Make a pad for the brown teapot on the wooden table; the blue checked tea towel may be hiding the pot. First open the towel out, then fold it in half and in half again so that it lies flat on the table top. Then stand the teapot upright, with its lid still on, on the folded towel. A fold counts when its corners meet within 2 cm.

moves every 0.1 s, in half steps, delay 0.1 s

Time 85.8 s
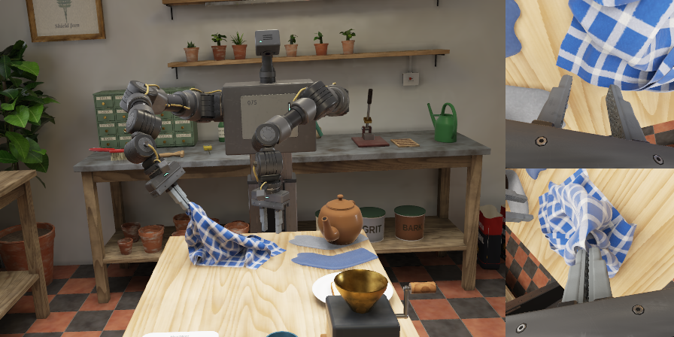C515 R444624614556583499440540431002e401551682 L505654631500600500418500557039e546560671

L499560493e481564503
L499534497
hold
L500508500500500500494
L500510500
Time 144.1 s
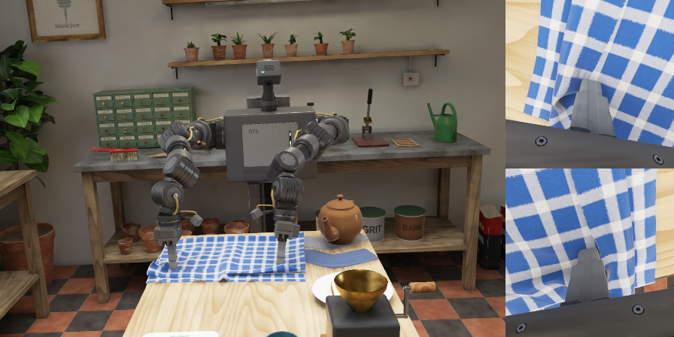C515 R432665596501599486498486401000e432585671 L508665590484594471500529596000e544590672

R497474428473500498500e515522495 L498460441478500513506
R497450443477500499513e508498497 L495426470488500508516
R494424489491500501500e493454508 L493406519504500501500
R492406536506500500531 L489406565519500495522
R488402573521500502500 L487412592530502490500
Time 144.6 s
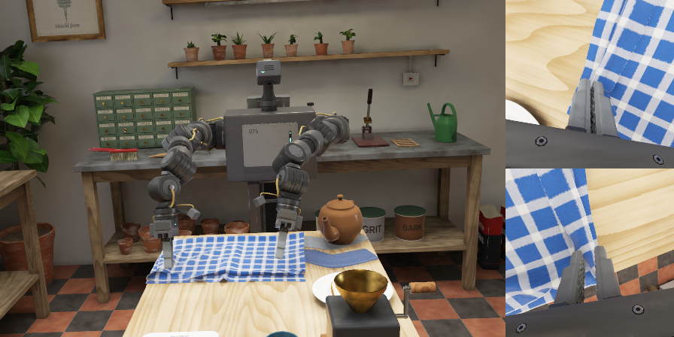C515 R432655584502596471498471404019e435587670 L508652583478590462497538592002e546587671

R488412590527500502513 L487418598532502489538
R489432582527500502500 L488434584527502491500
R492452564521502502500 L492452564522500494500
R497476535 L496476537
R499492514506500500500 L500492515507500499500
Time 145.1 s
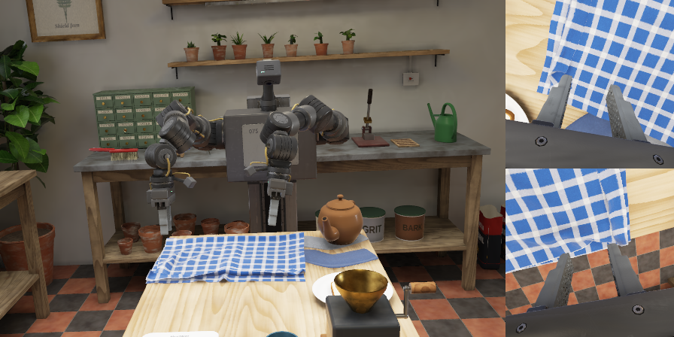C515 R429637602500599488498488401040e431568675 L504635602483597482500518598040e544569676

L500500504
L500500500
hold
R501498503
hold
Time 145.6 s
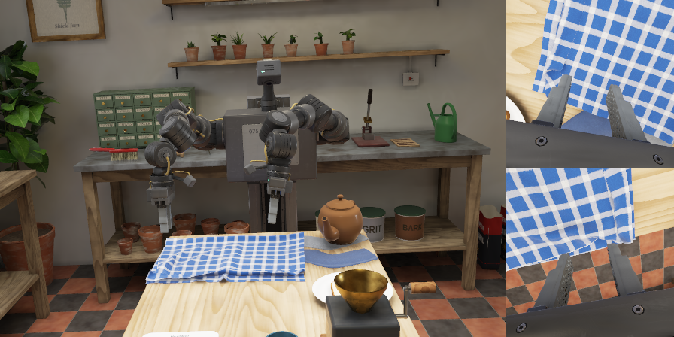C515 R429637602500599489498489401040e431567675 L504635603483597484500516599040e543568677

L499498502
hold
hold
L502500501
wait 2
R500514496500502500493 L503506499502492501497
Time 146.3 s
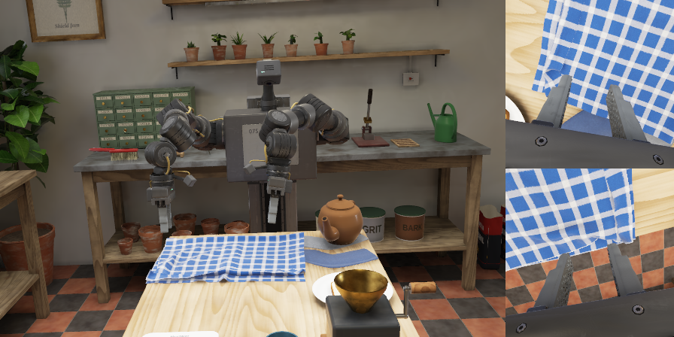C515 R429637602500599489498489401040e431567675 L504634603484597484500516599040e543568677

R497532490498506499481 L506516496502484501490
R495548485498510499500 L510528491503472503500
R494558483498512499484 L513536488505466504493
R495566481496512499500 L517540490505460504500
R497572480496512499493 L517540490505458504493e492540493
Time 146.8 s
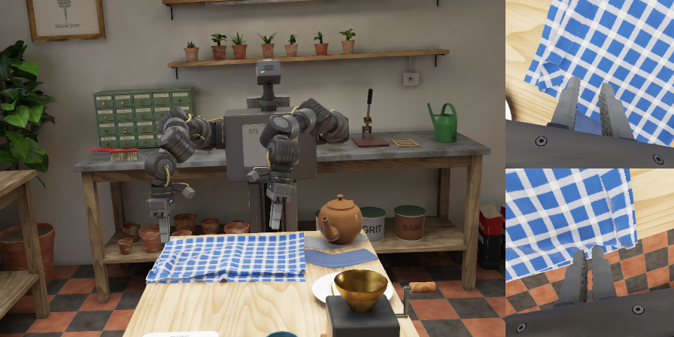C515 R428646600500599488491488401007e431573673 L506640602485597483481514597023e543572676

R494568483496510499500 L517540490505458504500
R496564483496508499500 L515540489505460504494
R496550479494506500500 L518540488505460504500
R500540474492502499500 L517540490504458506497
R500526468489500500500 L516542491502458505500
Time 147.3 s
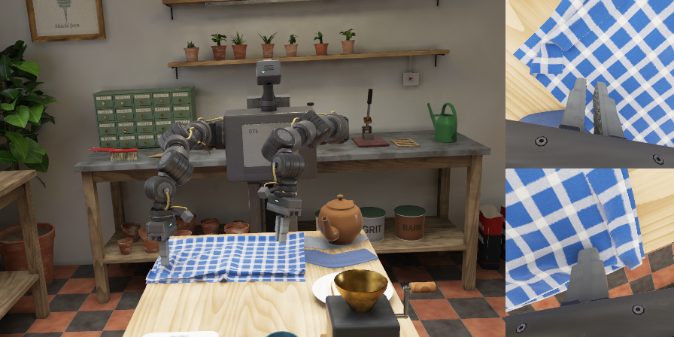C515 R427661595501599485484485402000e432585670 L511650599487598482448508585005e542581674

R499518465487500499500 L515542489502460505495e503530493
R497508458483500500500 L512552487503470503500e501534496
R495502453479500498500 L509560484501478503500e504536495
R497498449477500499500 L506552470491488505500e509538493
R497498449477500499500 L504532452484494509500e511534494
